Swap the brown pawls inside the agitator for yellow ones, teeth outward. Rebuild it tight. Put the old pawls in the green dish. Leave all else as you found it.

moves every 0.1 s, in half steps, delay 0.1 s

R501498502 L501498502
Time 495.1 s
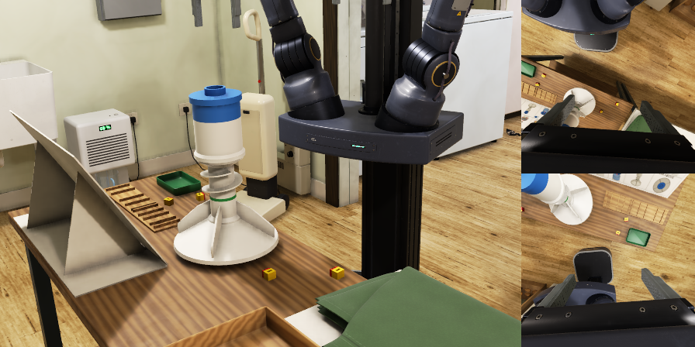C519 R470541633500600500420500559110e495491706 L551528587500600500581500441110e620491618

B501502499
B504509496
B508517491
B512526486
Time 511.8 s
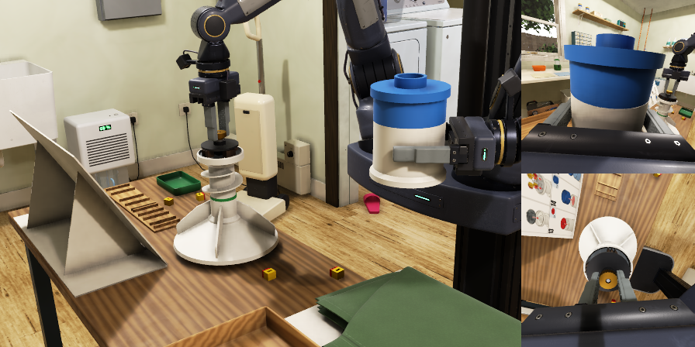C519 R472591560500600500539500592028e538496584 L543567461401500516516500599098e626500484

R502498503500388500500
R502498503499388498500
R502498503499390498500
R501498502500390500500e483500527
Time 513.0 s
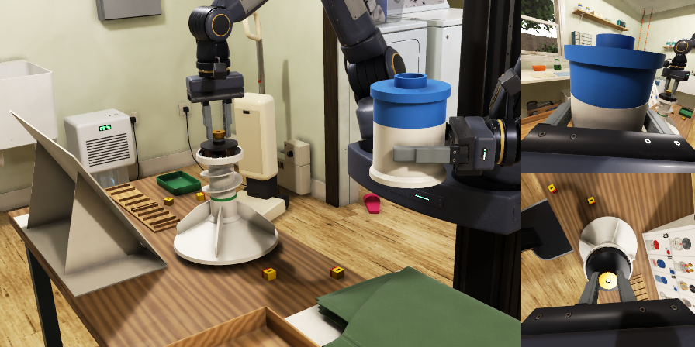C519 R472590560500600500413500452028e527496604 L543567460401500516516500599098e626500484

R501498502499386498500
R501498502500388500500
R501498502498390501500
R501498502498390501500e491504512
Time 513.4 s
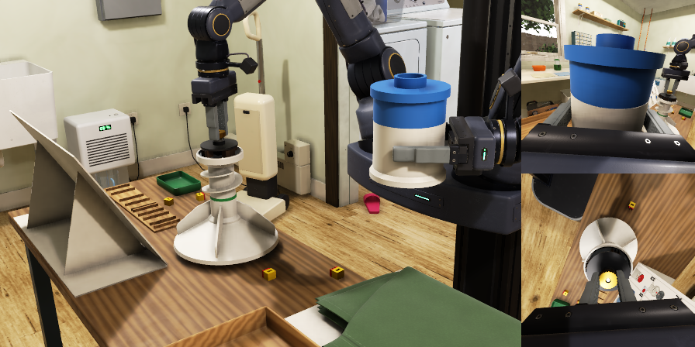C519 R472590560500600500477500403027e524497608 L543567461401500516516500599098e626500484

R501498502498394501500
R501498502498434501500
hold
hold
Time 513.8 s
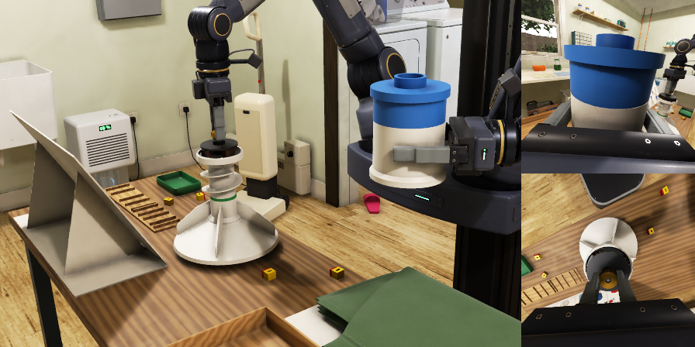C519 R472590560500600500527500404027e523498610 L543567461401500516516500599098e626500484

R501498502500500500500
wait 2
R501498502498500501510
hold
R501498502500500500500
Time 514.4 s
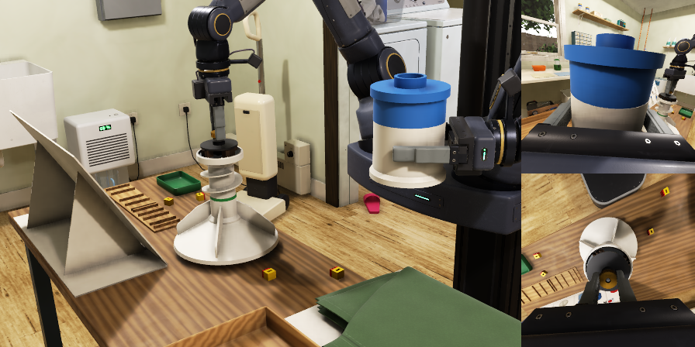C519 R472590560500600500527500404027e523498610 L543567461401500516516500599098e626500484

hold
hold
hold
R501498502500508500500
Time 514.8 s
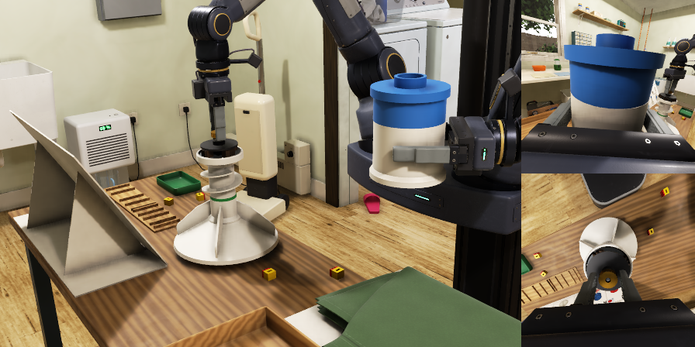C519 R472590560500600500527500404037e523498610 L543567461401500516516500599098e626500484

R501498502500546500500
R501500502500586500500
R503500501498606501500
R501498502500610500500
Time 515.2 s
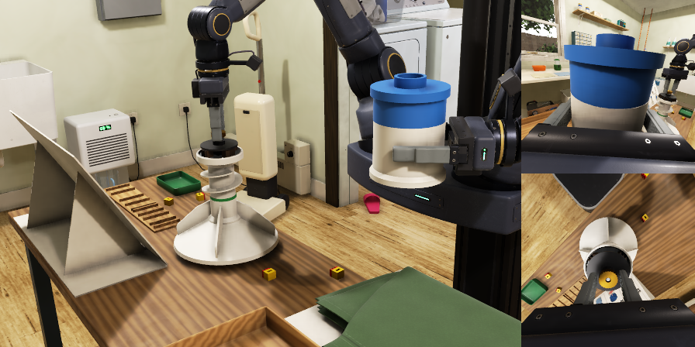C519 R472590560500600500475500403037e524497608 L543567461401500516516500599098e626500484

R501498502500612500500
R501500502500612500500e515494475
R501498502500610500500
R503498501500610500500
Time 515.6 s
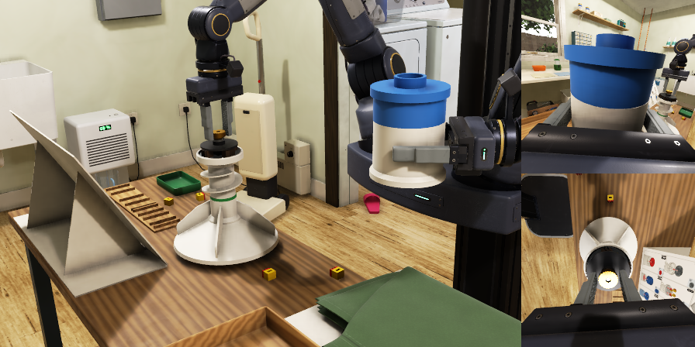C519 R472590560500600500412500453037e527496603 L543567461401500516516500599098e626500484

R502500503500610500500
R502500503500610500500
R501498502500610500500
R501498502500612500500e518500468
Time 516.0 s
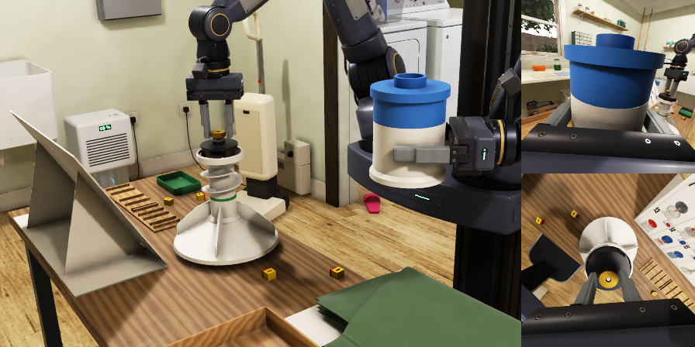C519 R472590560500600500406500533037e530495599 L543567461401500516516500599098e626500484

R501498502500612500500
R501498502500610500500
R501498502500612500500
R501500502500608500500
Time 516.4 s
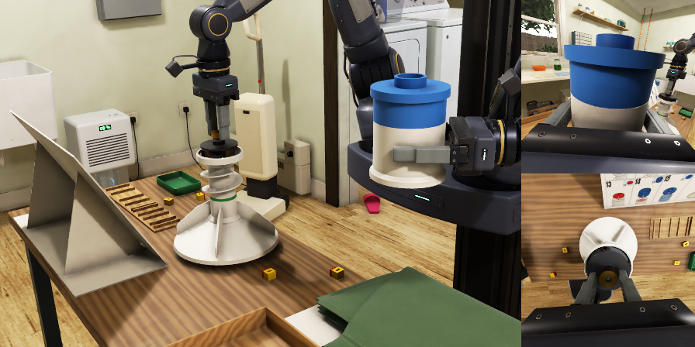C519 R472590560500600500460500592037e534495593 L543567461401500516516500599098e626500484

R501500502500610500500e519504458
R502500503500612500500
R501498502500610500500
R499498503500612500500
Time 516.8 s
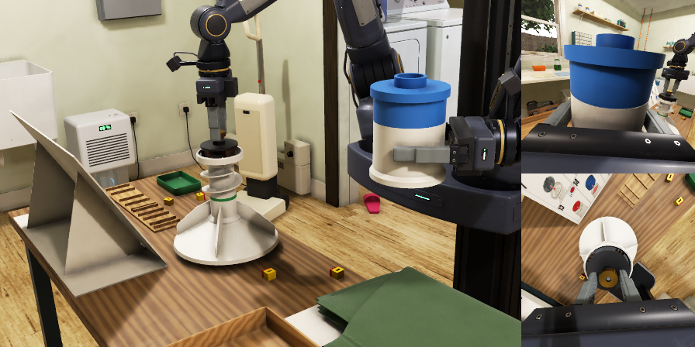C519 R472590560500600500541500591037e538496584 L543567460401500516516500599098e626500484

R501500502500610500500
R501500502500608500500e520516453
R502500503500610500500
R501498502500608500500
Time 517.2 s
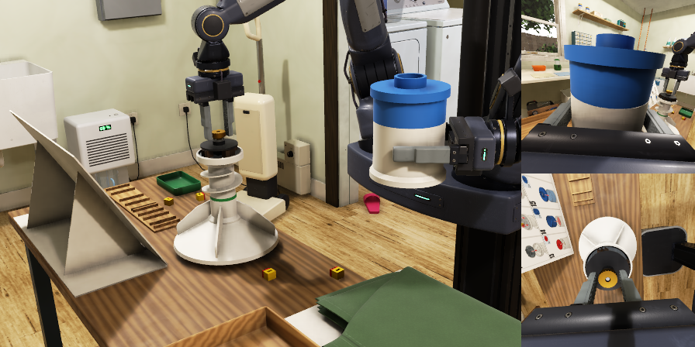C519 R472590560500600500595500533037e542499575 L543567460401500516516500599098e626500484

R501498502500612500500
R499500503500604500463
R500500504500570500500
R500500504501532502500
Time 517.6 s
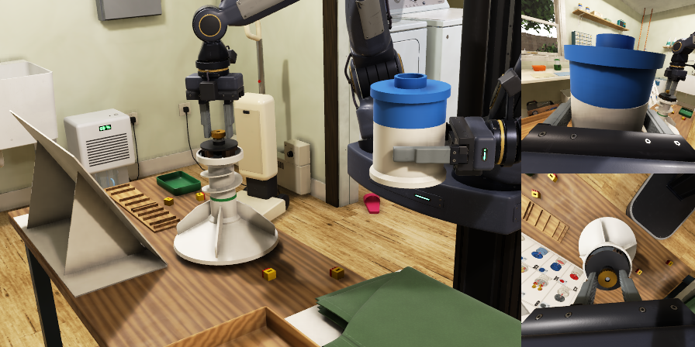C519 R472590560501600500593500464037e545503567 L543567460401500516516500599098e626500484

hold
R501498502
hold
hold
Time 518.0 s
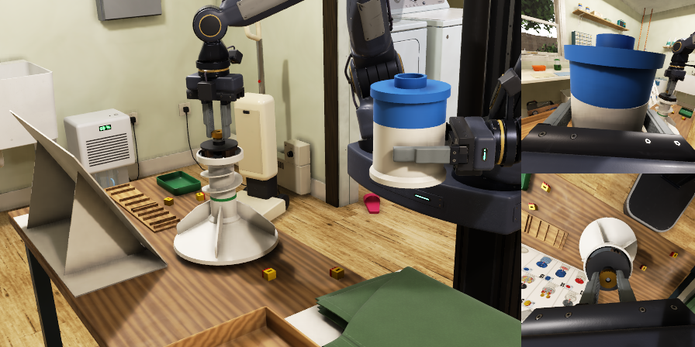C519 R472590560500600501592500460027e545504566 L543567460401500516516500599098e626500484

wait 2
R501498502497454499500e493492516
R501498502497408499500
R501498502499390498500
R502498503499388498500
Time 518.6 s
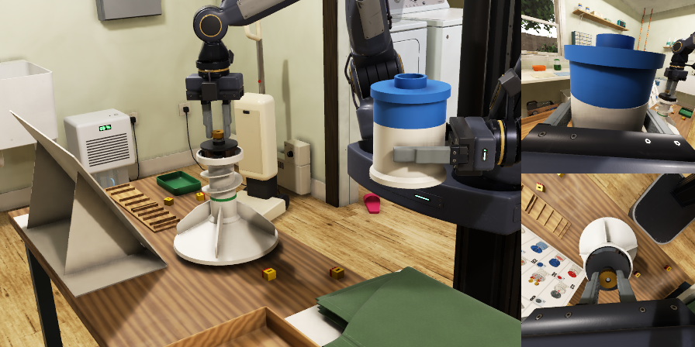C519 R472590560500600501600500503027e543501572 L543567460401500516516500599098e626500484

R502498503499390498500
R502498503499388498500
R501498502499390498500
R501498502499390498500e481490538
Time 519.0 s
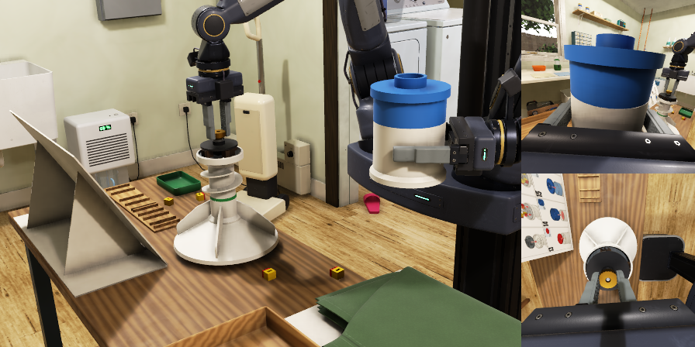C519 R472590560500600500565500576027e539497583 L543567460401500516516500599098e626500484

R501498502499388498500
R502498503499388498500
R502498503499392498500
R504498502500390500500
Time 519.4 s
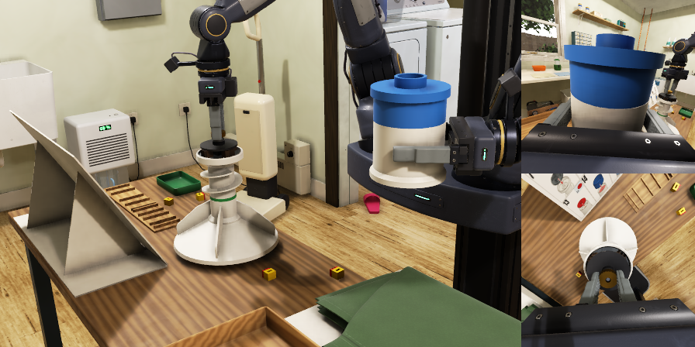C519 R472590560500600500489500599027e535495591 L543567460401500516516500599098e626500484

R503498501500388500500
R501498502500390500500e484502524
R501498502499388498500
R501498502500390500500
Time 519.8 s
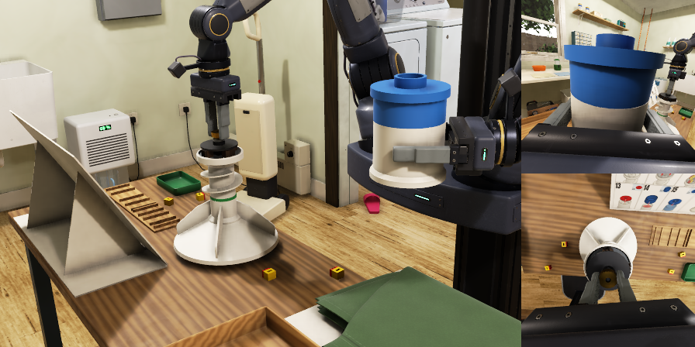C519 R472590560500600500419500558027e531495597 L543567461401500516516500599098e626500484

R502498503500390500500
R502498503500388500500
R501498502500390500500
R501498502500390500500
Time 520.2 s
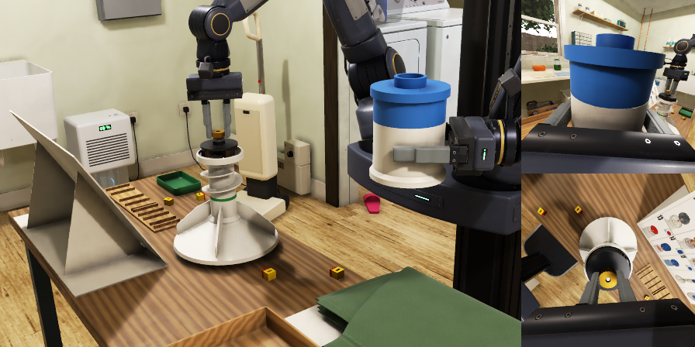C519 R472590560500600500402500479027e528496603 L543567461401500516516500599098e626500484

R501498502500390500500e488504512
R501498502500390500500
R501498502500386500500
R501498502500388500500
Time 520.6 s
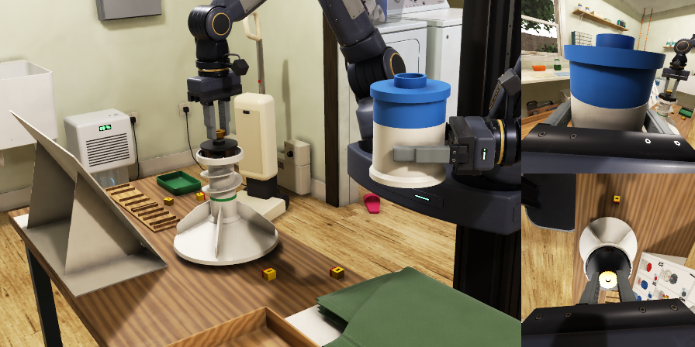C519 R472590560500600500448500414027e525497607 L543567461401500516516500599098e626500484

R501498502500388500500
R501498502500398500500
R502498503500436500500
hold
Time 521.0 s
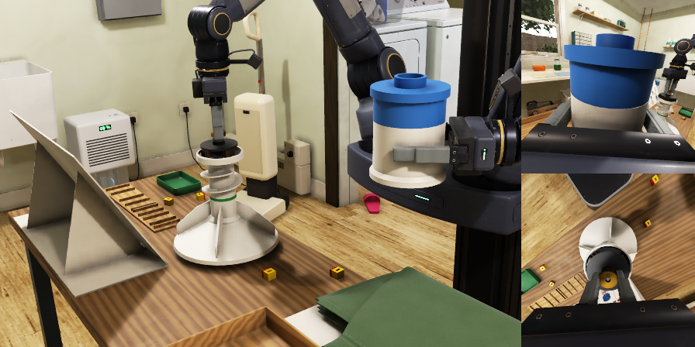C519 R472590560500600500523500403027e522498610 L543567461401500516516500599098e626500484

R501498502500496500500
hold
hold
hold
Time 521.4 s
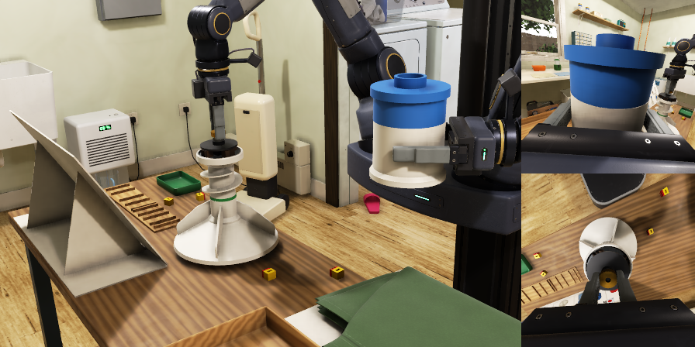C519 R472590560500600500527500404027e522498610 L543567461401500516516500599098e626500484

hold
R503498501
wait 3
R501498502500500500510
hold
hold
